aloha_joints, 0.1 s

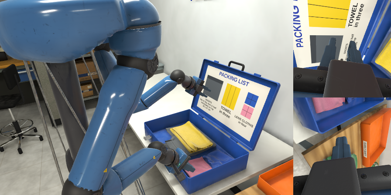R joints -26 -48 128 -29 -42 -47, 298 -194 181, 71 -1 -71, 71 -2 71, 0. L joints -21 5 121 -16 -73 -73, 590 79 365, 81 -3 -58, -58 2 -82, 27. Torso joints 837. Base. Camera -108 -732 850, 35 83 -43, 91 -41 -7
[-0.373, 0.081, 2.105, -0.287, -1.268, -1.277, 0.28, -0.462, -0.837, 2.238, -0.510, -0.739, -0.827, 0.00, 0.837, 0.000, 0.000, 0.000]

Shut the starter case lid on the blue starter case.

[-0.370, 0.069, 2.123, -0.286, -1.268, -1.280, 0.28, -0.524, -0.844, 2.242, -0.562, -0.767, -0.746, 0.00, 0.837, -0.025, 0.020, -0.007]
